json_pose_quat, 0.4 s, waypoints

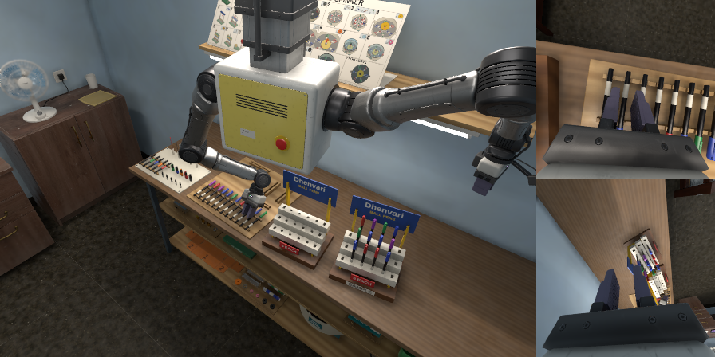R 130 -591 533, 0 0 -100, -94 33 0, 24. L 117 201 67, -56 11 -82, 21 98 -1, 21. Base. Camera -807 -414 1171, 68 37 -63, 48 -88 -1
{"right": {"position": [0.130, -0.591, 0.533], "rotation": [0.001, -0.580, 0.815, 0.000], "gripper": 0.024}, "left": {"position": [0.117, 0.201, 0.067], "rotation": [0.299, -0.102, -0.948, -0.029], "gripper": 0.021}, "base": [0.000, 0.000, 0.000]}

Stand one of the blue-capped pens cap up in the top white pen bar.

{"left": {"position": [0.118, 0.202, 0.036], "rotation": [0.300, -0.105, -0.948, -0.031]}}
